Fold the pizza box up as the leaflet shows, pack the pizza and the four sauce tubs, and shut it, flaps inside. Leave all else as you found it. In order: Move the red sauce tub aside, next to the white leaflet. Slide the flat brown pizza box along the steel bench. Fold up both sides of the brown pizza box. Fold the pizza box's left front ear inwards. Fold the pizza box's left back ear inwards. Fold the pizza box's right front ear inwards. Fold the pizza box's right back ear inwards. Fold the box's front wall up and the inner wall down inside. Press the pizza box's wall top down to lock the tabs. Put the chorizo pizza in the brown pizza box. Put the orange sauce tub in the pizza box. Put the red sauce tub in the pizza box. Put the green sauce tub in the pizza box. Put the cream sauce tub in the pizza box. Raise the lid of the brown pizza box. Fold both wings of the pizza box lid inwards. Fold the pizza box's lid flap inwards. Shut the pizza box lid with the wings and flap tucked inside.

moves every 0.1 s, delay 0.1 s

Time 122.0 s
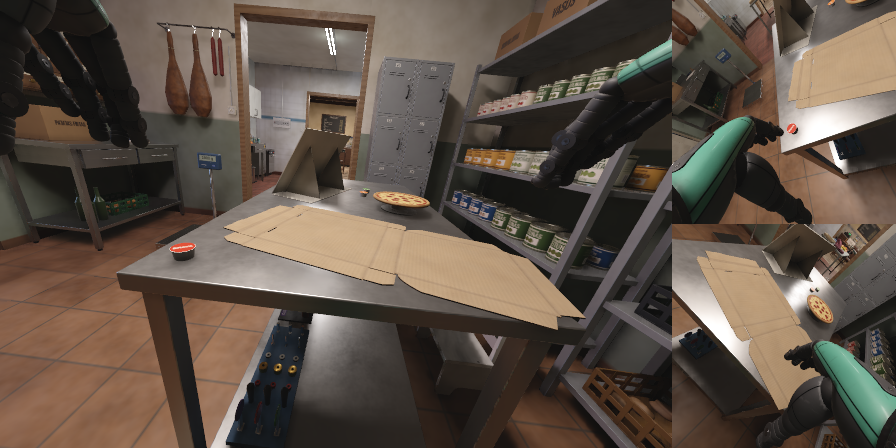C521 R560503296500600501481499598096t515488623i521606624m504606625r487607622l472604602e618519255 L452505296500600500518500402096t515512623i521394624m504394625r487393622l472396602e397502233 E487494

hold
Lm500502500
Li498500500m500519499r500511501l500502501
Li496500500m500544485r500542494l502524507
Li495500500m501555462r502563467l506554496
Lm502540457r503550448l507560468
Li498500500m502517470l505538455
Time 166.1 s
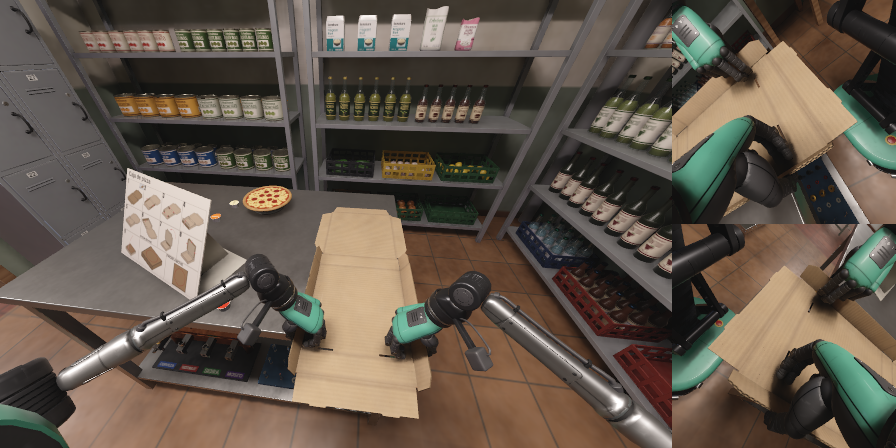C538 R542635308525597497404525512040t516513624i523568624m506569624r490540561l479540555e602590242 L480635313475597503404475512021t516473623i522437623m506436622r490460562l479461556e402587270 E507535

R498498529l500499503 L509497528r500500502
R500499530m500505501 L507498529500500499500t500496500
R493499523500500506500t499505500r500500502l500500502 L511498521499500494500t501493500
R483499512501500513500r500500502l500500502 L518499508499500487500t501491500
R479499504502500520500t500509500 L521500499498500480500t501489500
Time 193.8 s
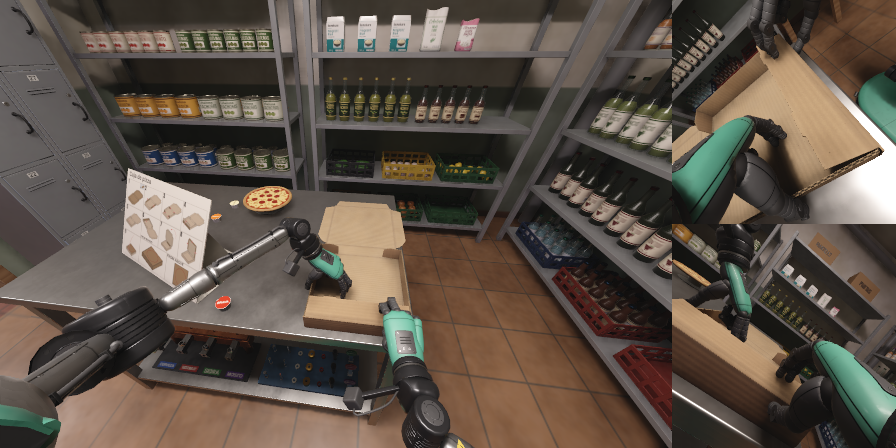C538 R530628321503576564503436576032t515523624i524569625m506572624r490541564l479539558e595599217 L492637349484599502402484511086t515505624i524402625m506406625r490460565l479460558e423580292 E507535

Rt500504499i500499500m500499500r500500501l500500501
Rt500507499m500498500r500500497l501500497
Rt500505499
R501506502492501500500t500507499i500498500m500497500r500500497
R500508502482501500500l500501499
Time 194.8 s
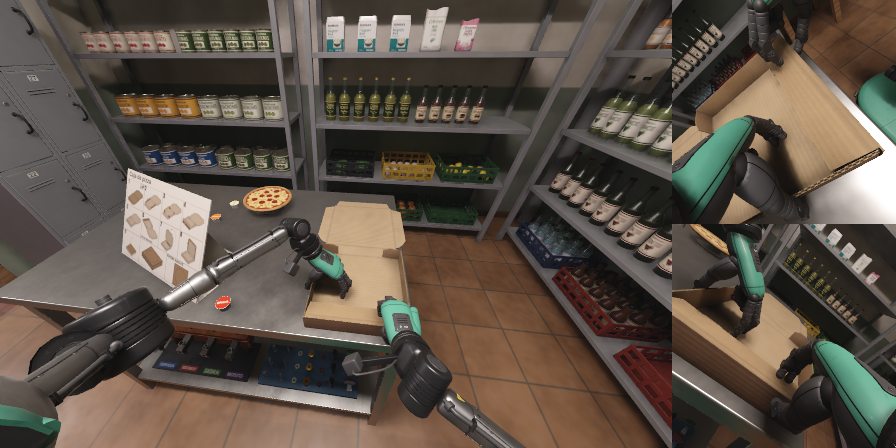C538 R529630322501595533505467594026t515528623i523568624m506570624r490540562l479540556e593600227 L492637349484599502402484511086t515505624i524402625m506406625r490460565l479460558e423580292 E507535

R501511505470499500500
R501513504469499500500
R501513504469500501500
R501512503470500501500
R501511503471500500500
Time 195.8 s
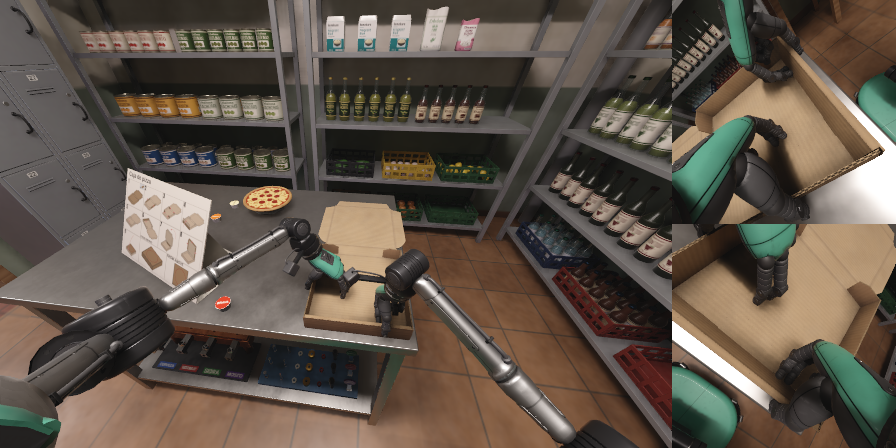C538 R529635323498591458504542591027t515526624i523568625m506568624r490540562l479540557e579599254 L492637349484599502402484511086t515505624i524402625m506406625r490460565l479460558e423580292 E507535

R501505497496500500500t500508498i500496499r500501500l500500499
R501505496494500500500t500509498i500495500m500498500r500501499
Rt500507499i500496500m500499500
Rt500505499i500497500
R500506495
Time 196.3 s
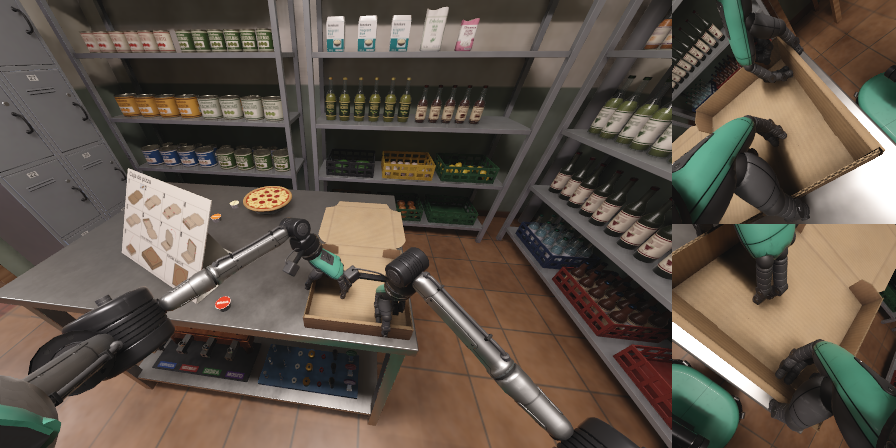C538 R529634323497590456505544590027t516526624i524569625m507569624r490541562l478540556e579599254 L492637349484599502402484511086t515505624i524402625m506406625r490460565l479460558e423580292 E507535

R500507495m500499500r500500501l501500501
hold
hold
R501508494
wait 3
R500509494
R500509494498499499500
hold
hold
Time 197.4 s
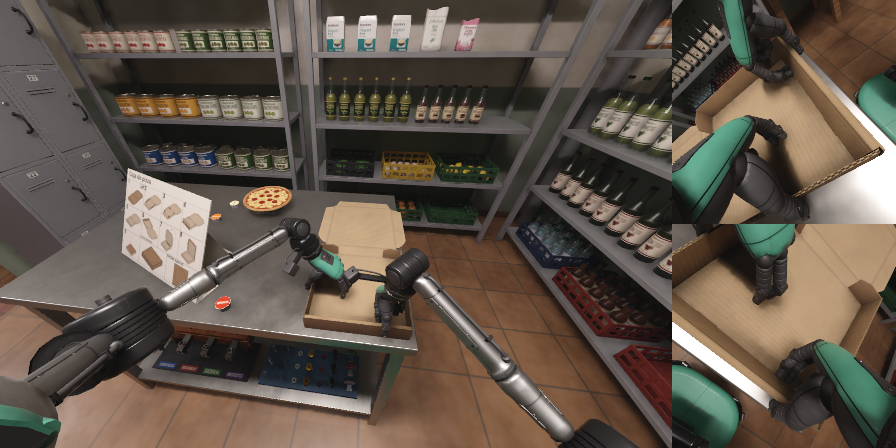C538 R529635323497590457505543590027t516526624i524569625m507569624r490541563l479540557e579599254 L492637349484599502402484511086t515505624i524402625m506406625r490460565l479460558e423580292 E507535

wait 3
R501508494497499500500
hold
R500509494498500500500
hold
hold
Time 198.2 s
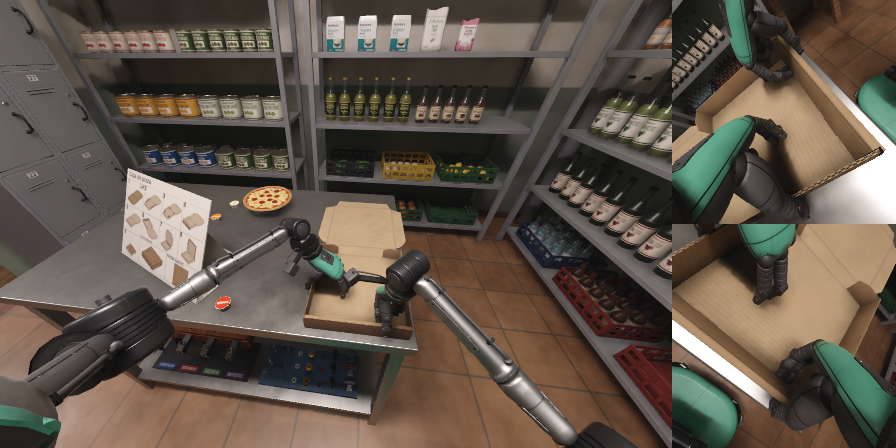C538 R529635322497591459505541591026t516527624i524569625m507569624r490541563l479540557e580599253 L492637349484599502402484511086t515505624i524402625m506406625r490460565l479460558e423580292 E507535

hold
R500508495497499499500
R500507494501499499500
R500507494505499499500
R500506493508499500500
R500505494508499500500
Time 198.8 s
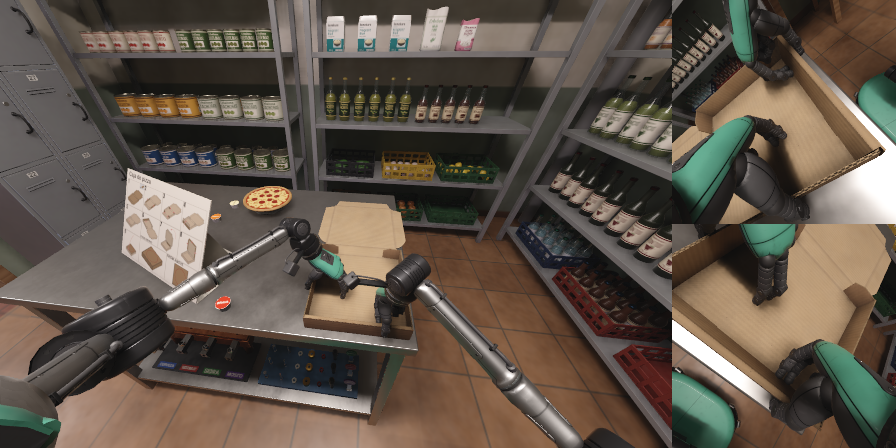C538 R529635322498593463505537593025t516528624i524569625m507568624r490541563l479540557e581600251 L492637349484599502402484511086t515505624i524402625m506406625r490460565l479460558e423580292 E507535

R500505495509499499500
R500504496508500499500
R500504496505500500500t500501500
hold
hold
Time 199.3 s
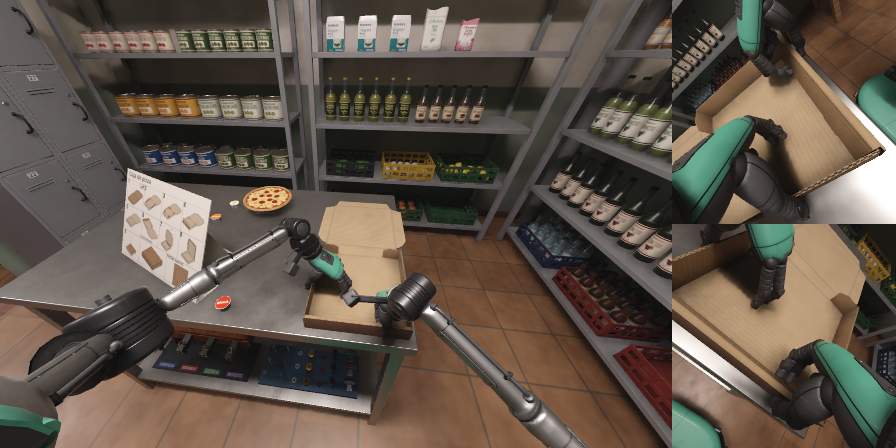C538 R529635321499598478505522598023t516530623i524569625m507569625r490541563l479540557e584601245 L492637349484599502402484511086t515505624i524402625m506406625r490460565l479460558e423580292 E507535

hold
R500499498500500500500
R500496498
R501498499495500500500
R501502500489499500500r500500499l500500499
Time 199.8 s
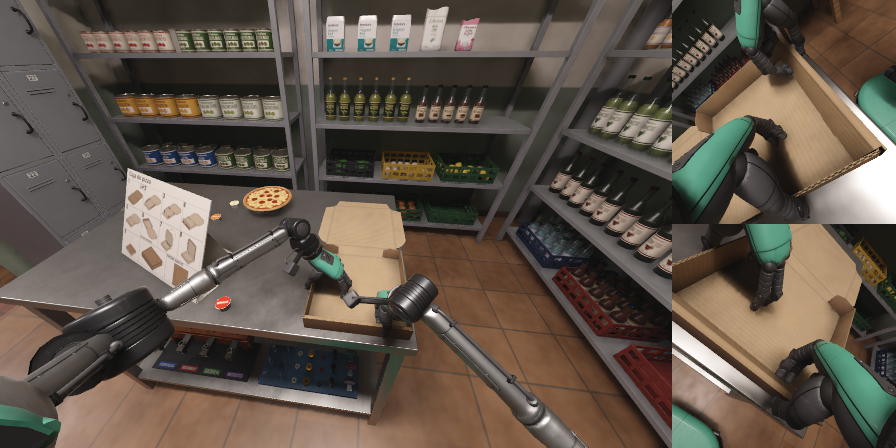C538 R529634321499598480505520598024t516530623i524569625m507569625r490541563l479540557e585601244 L492637349484599502402484511086t515505624i524402625m506406625r490460565l479460558e423580292 E507535

R501505501486499500500
R501506500485500500500r500500498
R501506500485500500500l500500499
R501507500486500500500t500502499r500501498l500501498
R501507498490500500500t500502499r500501498
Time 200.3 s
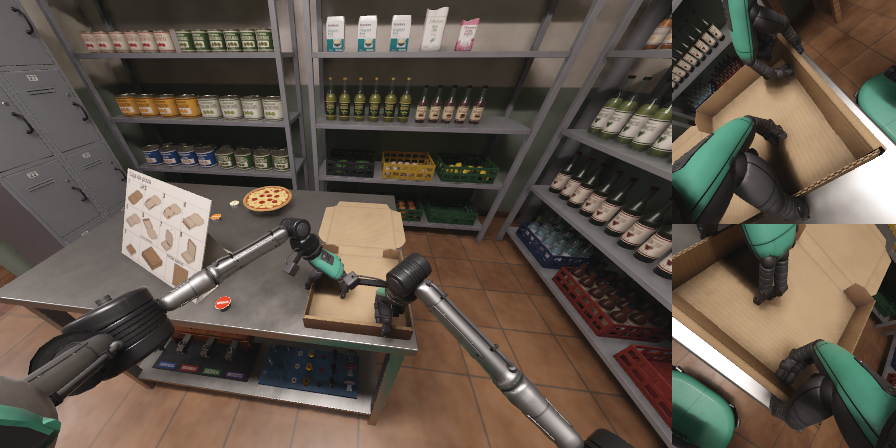C538 R529634322498592460505540591025t516529624i524568625m507568624r490541561l478540555e580600252 L492637349484599502402484511086t515505624i524402625m506406625r490460565l479460558e423580292 E507535

R501506497494500500500r500501498l501501498
hold
Rt500504499r500500499
Rt500503499
Rt500504499r500500501l500499501
R501507496r500499502l500499502
Rr500499503l500499503
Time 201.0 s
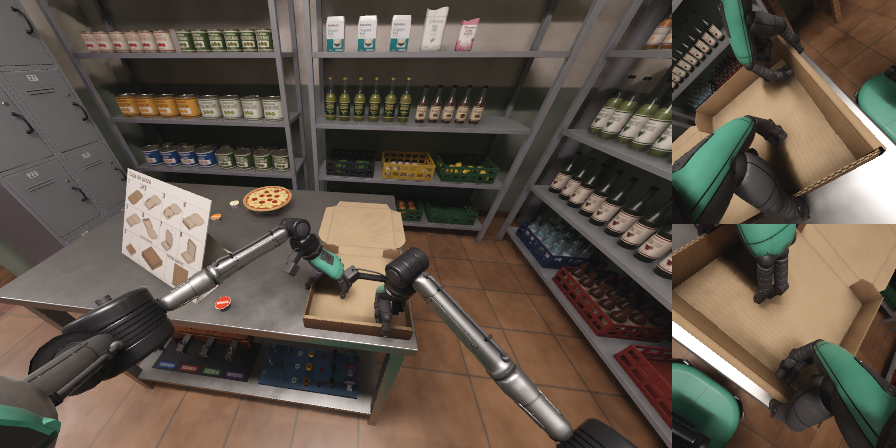C538 R529634322497590456505544590026t516527624i524569625m507568624r490542559l479541554e579599254 L492637349484599502402484511086t515505624i524402625m506406625r490460565l479460558e423580292 E507535

hold
R501508496r500500502
hold
hold
R501508495
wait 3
R501509495498499499500
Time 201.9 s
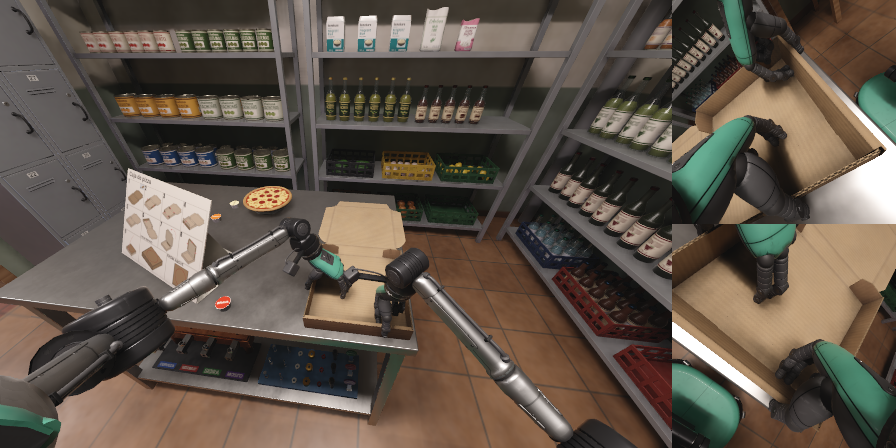C538 R529634322497590456505544590027t516526624i524568625m507568624r490541562l478540556e579599254 L492637349484599502402484511086t515505624i524402625m506406625r490460565l479460558e423580292 E507535

hold
R501508495499499500500
R501508495499500500500
hold
hold
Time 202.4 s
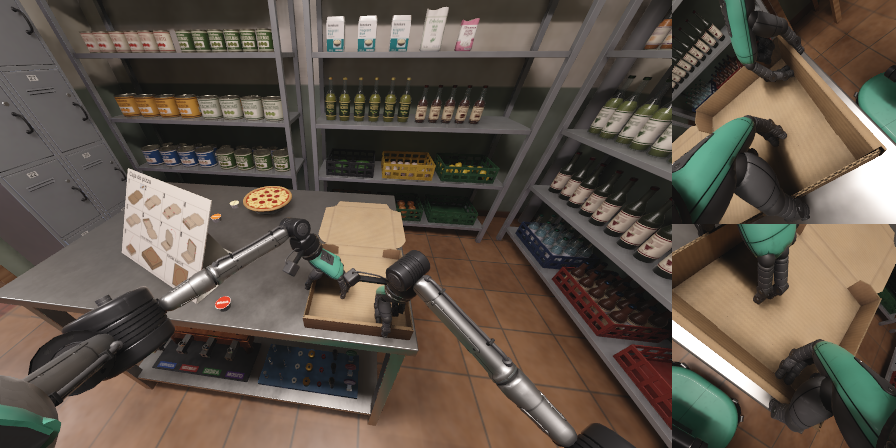C538 R529635322497591458505542591026t516527624i524568625m507568624r490541562l478540556e579600253 L492637349484599502402484511086t515505624i524402625m506406625r490460565l479460558e423580292 E507535

R500507495502499499500
R500507494506499499500
R500506494508499499500l501500501
R500505495508500500500
R500504495509500500500
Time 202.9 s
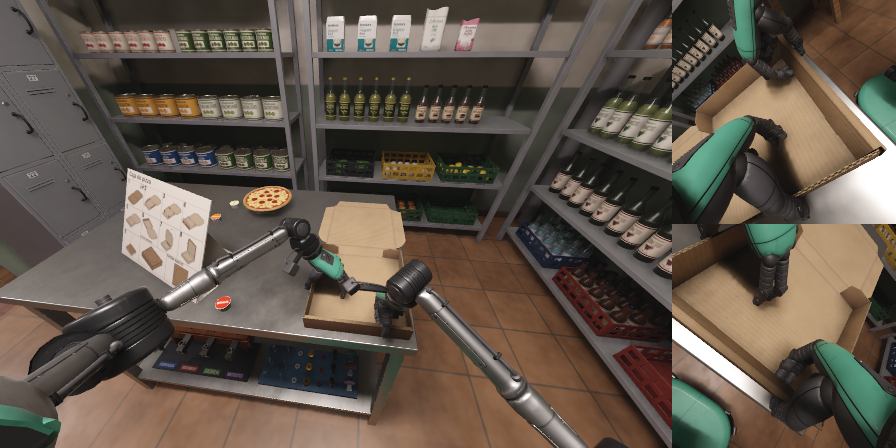C538 R529635322499595468505532595024t516529623i524568625m507568624r490541563l479540557e581600250 L492637349484599502402484511086t515505624i524402625m506406625r490460565l479460558e423580292 E507535

R500503496509500500500
hold
R501503498t500503500i499496500m499498500
R500503498499499500500
Rt500502500
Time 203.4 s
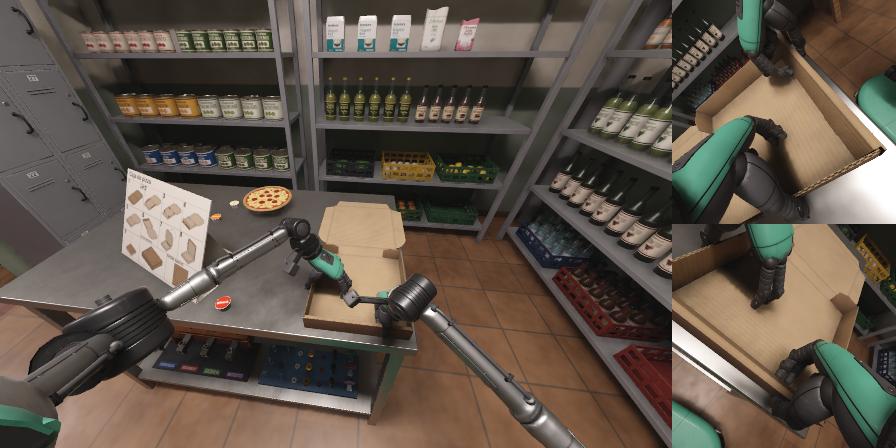C538 R529635321499598478505522598023t516531623i524568626m506568625r490541563l479540557e584601245 L492637349484599502402484511086t515505624i524402625m506406625r490460565l479460558e423580292 E507535

Ri500495499
hold
R501501498500500499500e503498501
R501497498
R501496499497500500500l500500499
R501499500492500501500r500500499
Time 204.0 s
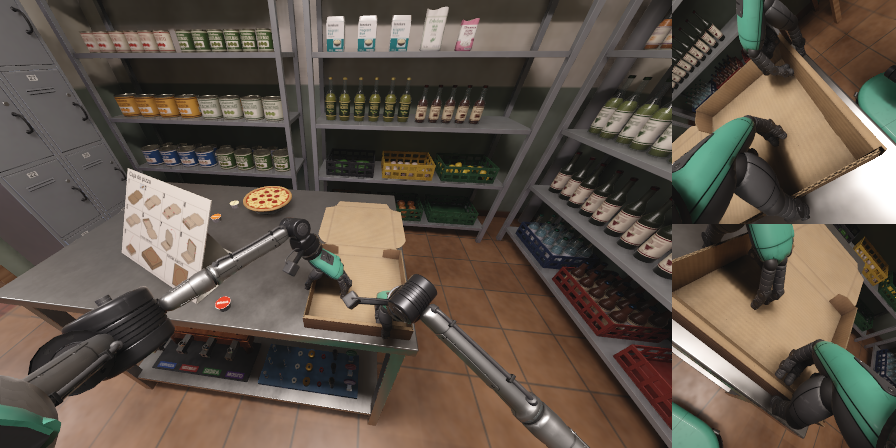C538 R529635321500598480505520598022t516531623i524568626m506568625r490541563l479540557e585600245 L492637349484599502402484511086t515505624i524402625m506406625r490460565l479460558e423580292 E507535

R500503501488500500500
R500505501486500500500r500500498l500500499
R501505501485500500500m501499500l500501498
R501506500485499501500i499497499r500501498
R501507498488499500500m500499500r500501498l500501498
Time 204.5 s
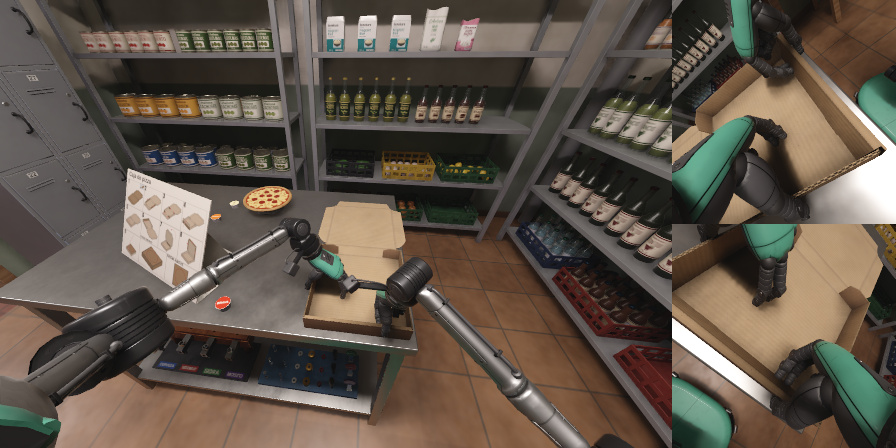C538 R529634322498593464505537593023t516529624i524567625m506567625r490541561l478540555e581600251 L492637349484599502402484511086t515505624i524402625m506406625r490460565l479460558e423580292 E507535

R501506497492500500500r500501498
R501506496
hold
Rt500505499
hold
R501507496r500499502l501499502
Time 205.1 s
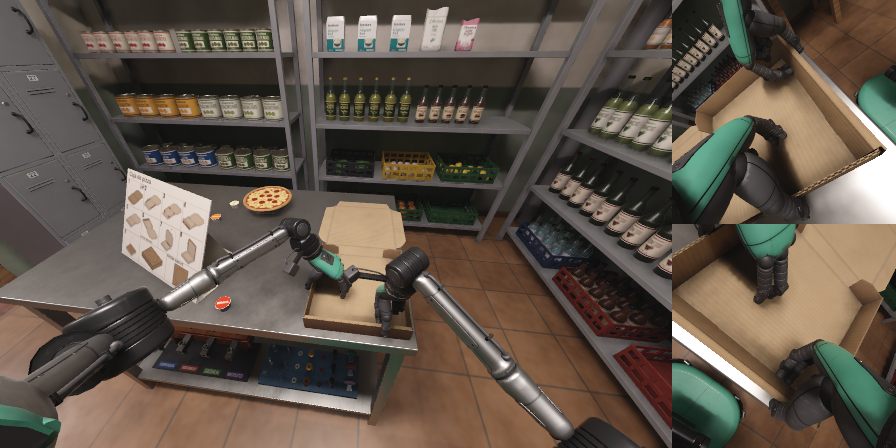C538 R529634322497590456505544589025t516527624i523568625m506568624r490542559l478541553e579599254 L492637349484599502402484511086t515505624i524402625m507406625r490460565l479460558e423580292 E507535

Rr500499503
R501508496l501499502
R501508496496499499500r500500502l500500502
R501509496
Rl500500501
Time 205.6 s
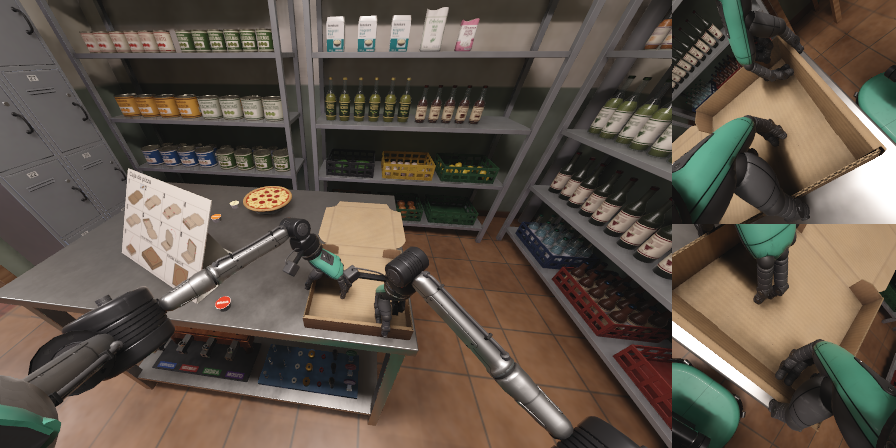C538 R529634322498589455504545589025t515526624i523567625m506567624r490541562l479540556e579599255 L492637349484599502402484511086t515505624i524402625m506406625r490460565l479460558e423580292 E507535

R501509495496500500500
R501509495
hold
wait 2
R501509495498499499500
R501509495499499499500
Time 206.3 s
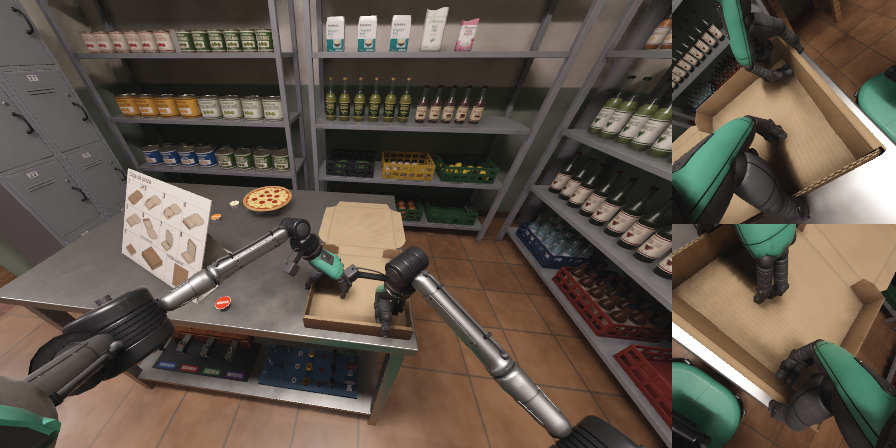C538 R529634322497589455504545589026t515526624i523567625m506567624r490541562l479540557e579599255 L492637349484599502402484511086t515505624i524402625m506406625r490460565l479460558e423580292 E507535

R501509494499500500500
R501509495499500500500
R501509495499500499500
R501509495499499499500
hold
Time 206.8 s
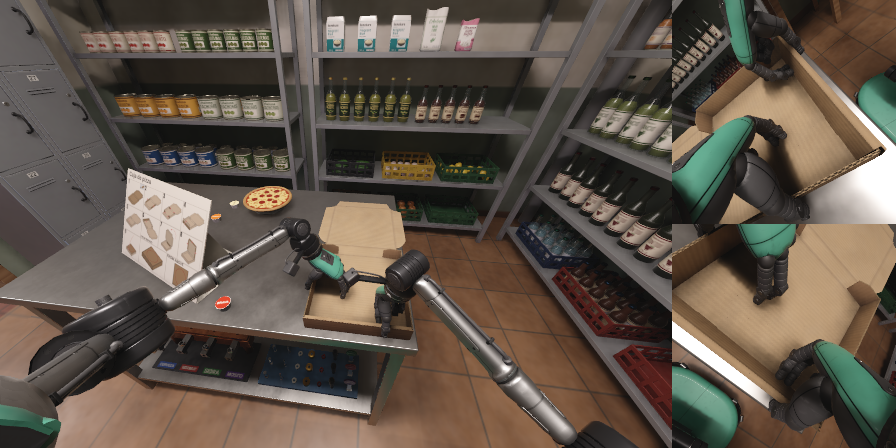C538 R529635322498591458505542591025t515526624i523567625m506567624r490541562l479540557e580599253 L492637349484599502402484511086t515505624i524402625m506406625r490460565l479460558e423580292 E507535

hold
R501508495501500500500
R501507494505500499500
R501506494508499499500
R500506494508499499500t500505499
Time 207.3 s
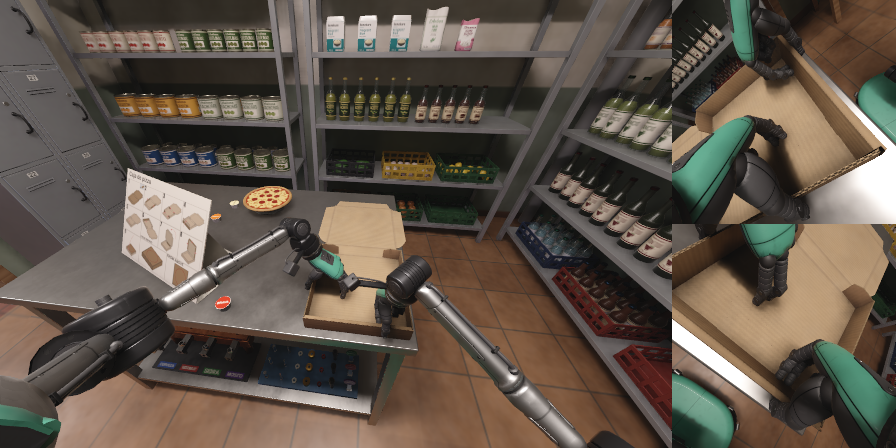C538 R529635322498594465505535594024t516528624i523567625m506567624r490541562l479540557e581600251 L492637349484599502402484511086t515505624i524402625m506406625r490460565l479460558e423580292 E507535

R500505495509500500500
R500504495508500500500
R501504496505500500500
hold
Ri500496499
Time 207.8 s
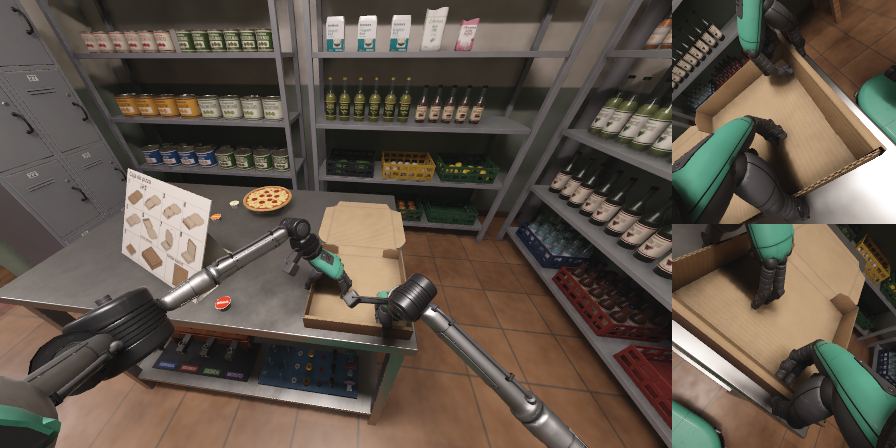C538 R529635321499598479505521598021t516531623i523567625m506568625r490541562l479540557e585601245 L492637349484599502402484511086t515505624i524402625m506406625r490460565l479460558e423580292 E507535

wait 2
R500500498500500499500
R500497498
R500498499495499500500m500498499
R501502500489499501500t500501500l500500499
R501504501486500501500r499500499
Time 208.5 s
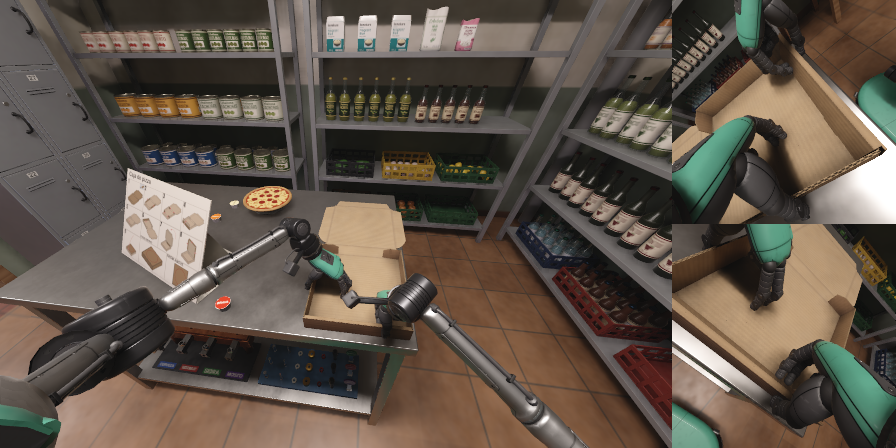C538 R529634321499598478505522597021t516531623i524568625m506568625r490541562l479540557e584601245 L492637349484599502402484511086t515505624i524402625m506406625r490460565l479460558e423580292 E507535

R501505501486500500500r499500498l500500498
R501506500485500500500m500499500
R501507499485500500500i500497500r500501498l500501498
R501507498489500500500t500504499r500501498
Rr500501498l501501498
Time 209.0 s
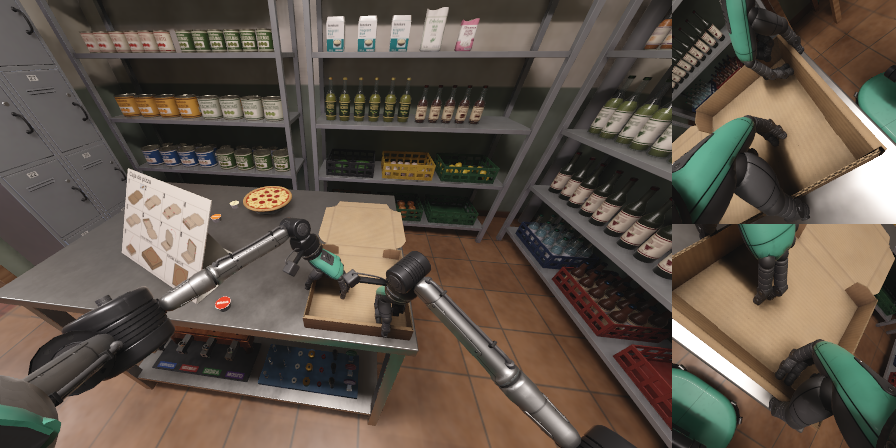C538 R529634322498591458505542591024t516528624i524567625m506567624r490541560l478540554e580599253 L492637349484599502402484511086t515505624i524402625m507406625r490460565l479460558e423580292 E507535

hold
Rt500505499
hold
Rt500506498r500500501l500499501
R501508496r500499502l500499502
R501508496496499500500r500499503l500499503
R501508496495499500500r500499503
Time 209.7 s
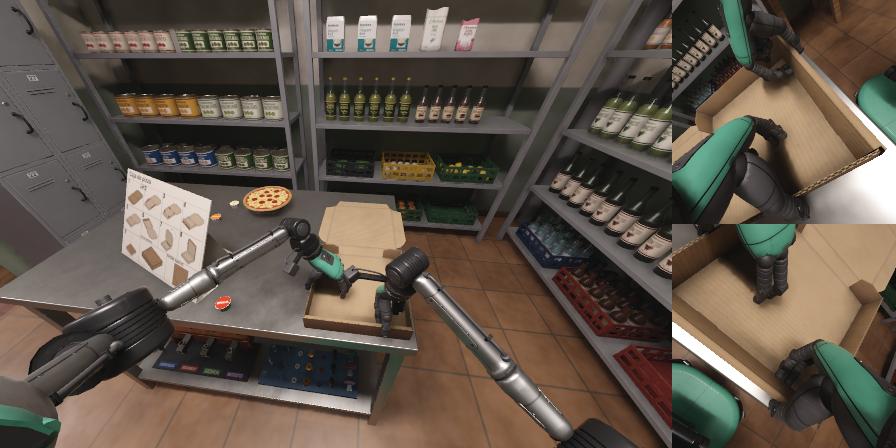C538 R529634322497590456505544590025t516526624i524567625m506567624r490541560l478540554e579599254 L492637349484599502402484511086t515505624i524402625m506406625r490460565l479460558e423580292 E507535

Rl501500502
R500509495495500499500
R500509495495500499500
R501510495
R501510495495499500500
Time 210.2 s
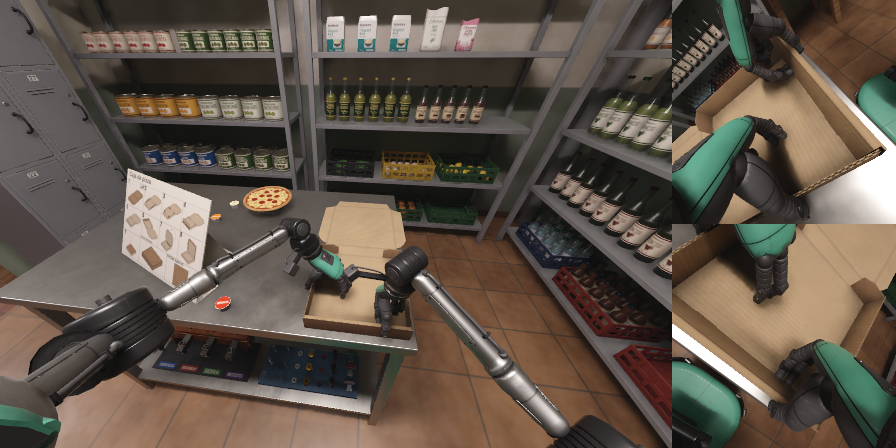C538 R529634322497589454505546589026t516525624i524567625m506566624r490541562l479540556e578599255 L492637349484599502402484511086t515505624i524402625m506406625r490460565l479460558e423580292 E507535

hold
hold
R500509494497499499500
R500509494498499499500
R500509494499499499500
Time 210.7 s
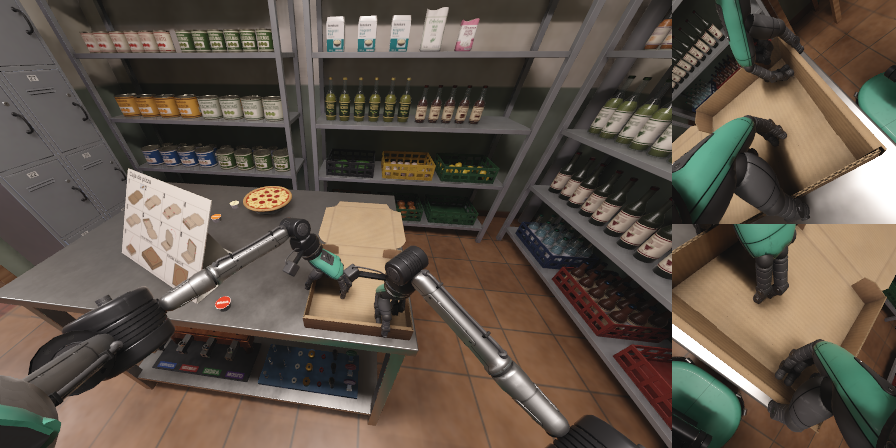C538 R529634322497589454505546589026t516525624i524567625m506566624r490541562l479540556e578599255 L492637349484599502402484511086t515505624i524402625m506406625r490460565l479460558e423580292 E507535

R501509494500499500500
R501509494500499500500
R501508495499499499500
R500508495498500499500
hold
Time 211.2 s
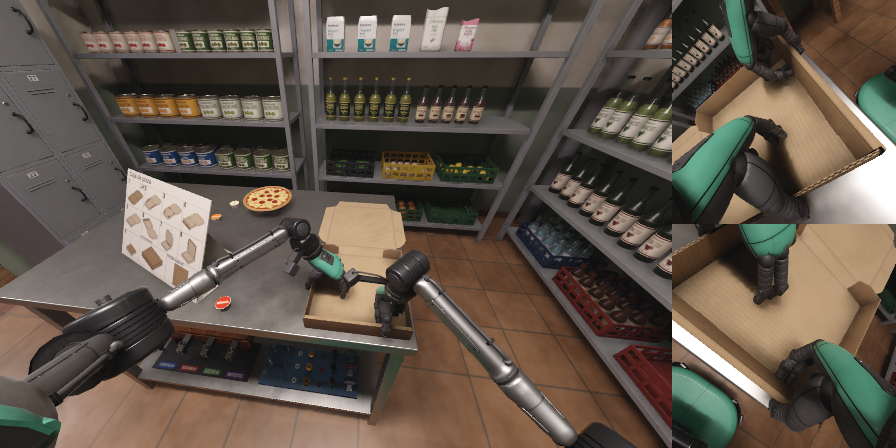C538 R529635322498591458504542591025t516526624i524567625m506567624r490541562l479540556e579599253 L492637349484599502402484511086t515505624i524402625m506406625r490460565l479460558e423580292 E507535

hold
R500508495501499500500
R500507494506499499500
R500506494508499499500
R500506494509499499500
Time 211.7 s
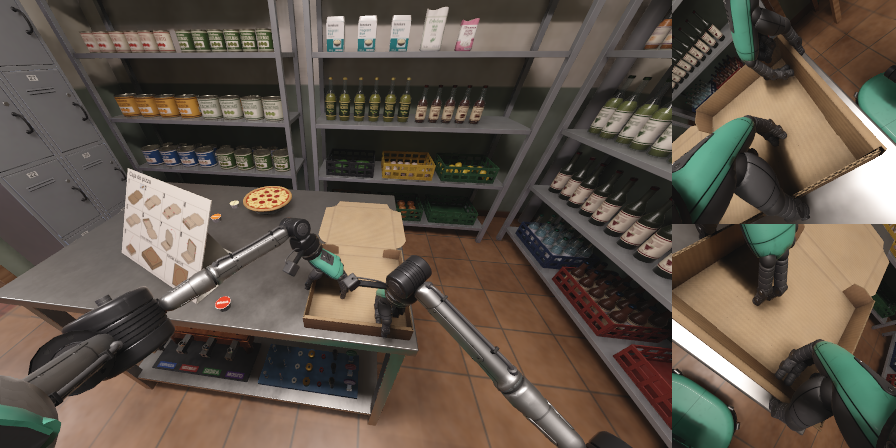C538 R529635322498594465505535594023t516528623i524567625m506567624r490541562l479540556e581600251 L492637349484599502402484511086t515505624i524402625m506406625r490460565l479460558e423580292 E507535

R500505495509499500500
R500504496508500500500
R500504497505500500500
Rt500502500
hold
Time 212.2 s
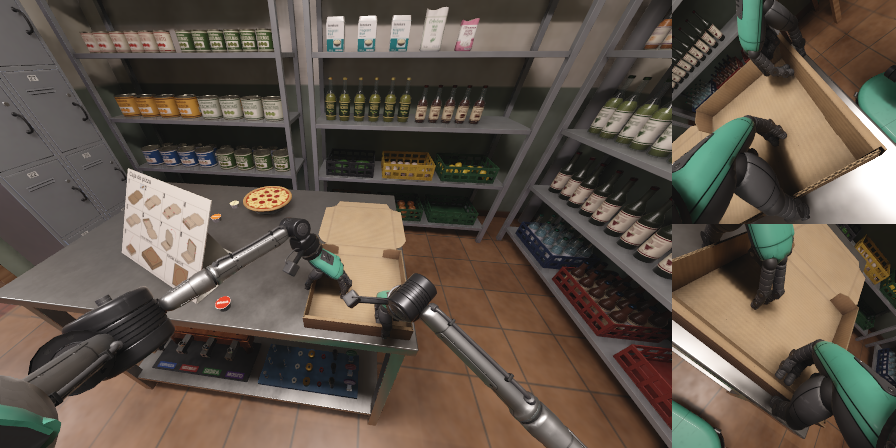C538 R529635321499598479505521598021t516530623i524567625m506567624r490541562l479540556e584601245 L492637349484599502402484511086t515505624i524402625m506406625r490460565l479460558e423580292 E507535

hold
Rt499500502i498492501m498490500
Ri498490499m498487497
Rt498500502m499488496
R501504497t499502501m500491496
Rt500505499m500493497 Li499500500
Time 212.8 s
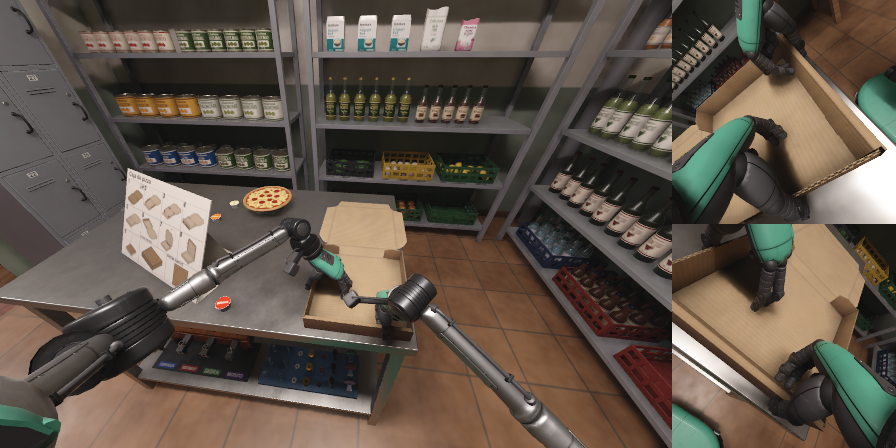C538 R529635322499598479505521598020t515527626i522563626m504562625r490541562l479540556e584601244 L492637349484599502402484511086t515505624i525402625m507405624r490460565l479460558e423580292 E507535

Rt500509497
Rt500508495
hold
hold
hold
hold
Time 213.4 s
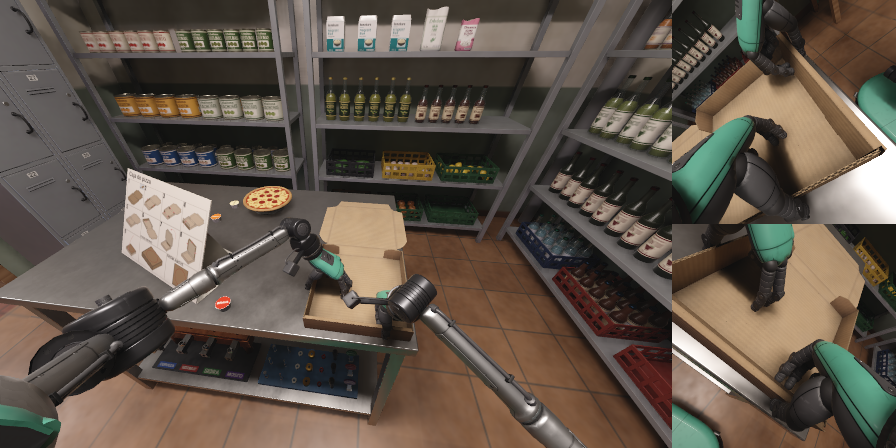C538 R529635322499598480505520598019t515528623i522563626m503562624r490541562l479540556e584601244 L492637349484599502402484512087t515505624i525402625m507405624r490460565l479460558e423580292 E507535

Rt499505501i499494500m501492501
Rt501516500i498484494m501485492
Rt501516499
Ri499486494
Ri500489496m502488494
Rm502489494
Rt500516497
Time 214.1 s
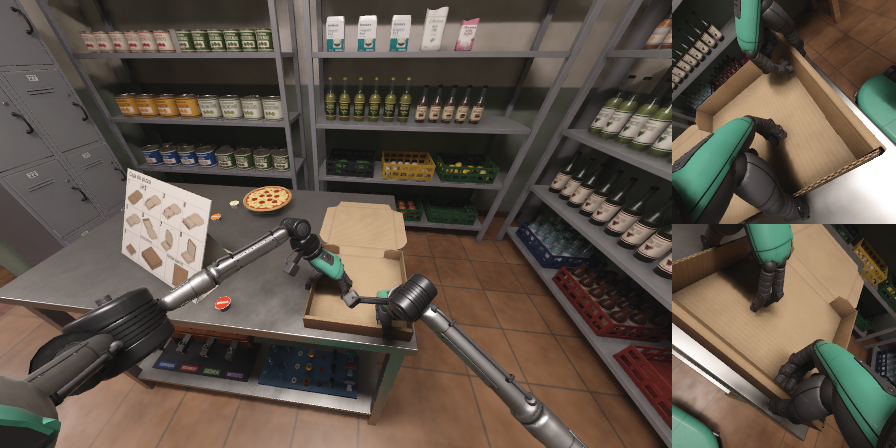C538 R529635322499598480505520598017t515527626i522560625m504559623r490541562l479540556e584601245 L492637349484599502402484512087t515505624i525402625m507405624r490460565l479460558e423580292 E507535

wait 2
R500505499490500500500t500508498i499494498m500494497
R500504501483501500500t500500499i500499500m500499500
R499503502479501501500t500499500i500501500m500501500
R499503502479501501500t500501500i500501500m500502501
R499503501485500501500t500501500i500502500m500502501
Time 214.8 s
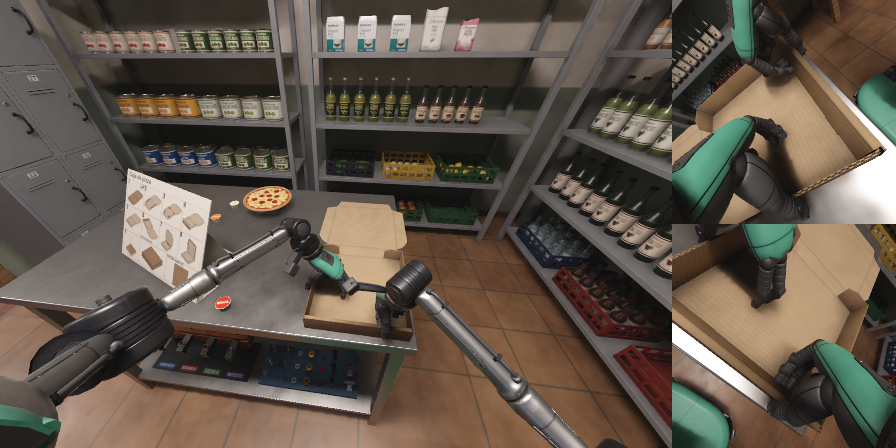C538 R529635322498594465506535593022t515523626i522562626m504561623r490541562l479540556e581600251 L492637349484599502402484512087t515505624i525402625m507405624r490460565l479460558e423580292 E507535

Rt500501499m500502500
Rt500497498i501508500m501510501r500500501l500500501
Rt500500497i501509499m501513501r500500502l500500502
Rt500501497i502508499m502509501r500500502
Rt500503499m502502501r500500502
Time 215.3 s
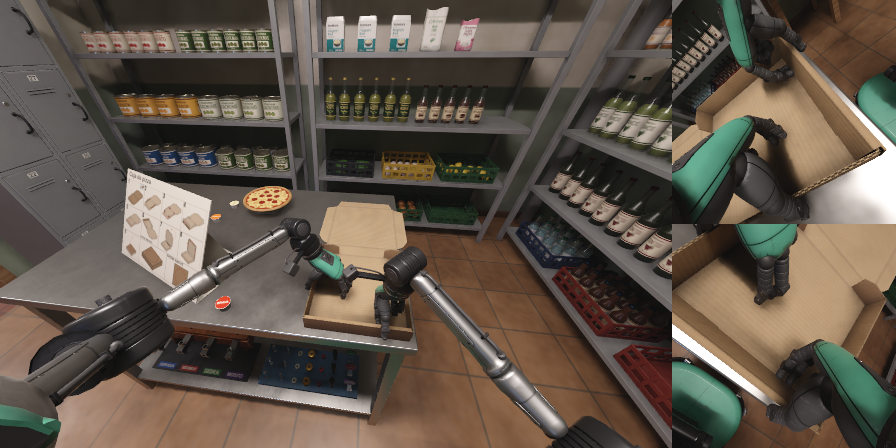C538 R529635322497589454506546589035t515520625i523570625m504571624r490541563l479540557e578599255 L492637349484599502402484512087t515505624i525402625m507405624r490460565l479460558e423580292 E507535

Rm501497501l500499501
Rt500500501i501505501m501500501r500500502l500499501
Rt500504501i500503501
R500501499m500501500
Rt500505500i499500500
Rt500506499i499496500m500495499r500500499
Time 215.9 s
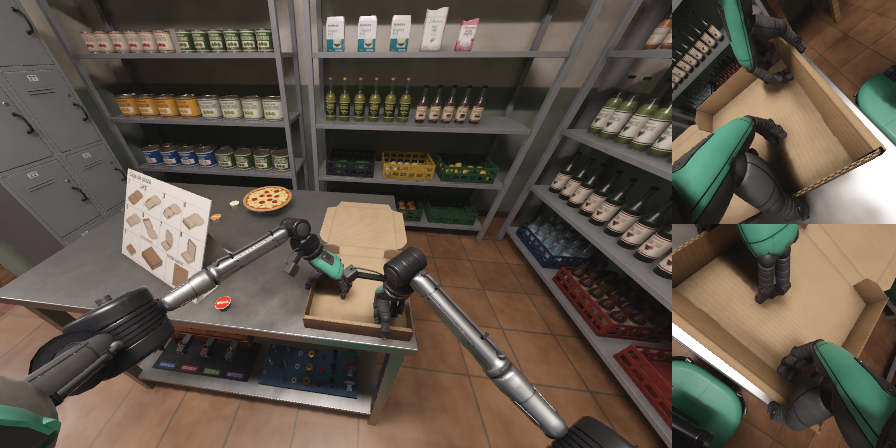C538 R529635322497589454505546588036t515524625i524576625m506575626r490541566l478539559e578599255 L492637349484599502402484512087t515505624i525402625m507405624r490460565l479460558e423580292 E507535

Rt500505498m500494498r500500498l501500499
Rt500505498i500494499m500493498l501500498
Rt500506498m500493498r500500498
Rt500507498i500495499m500492498r500500498l500501498
Rt500508498r500500498
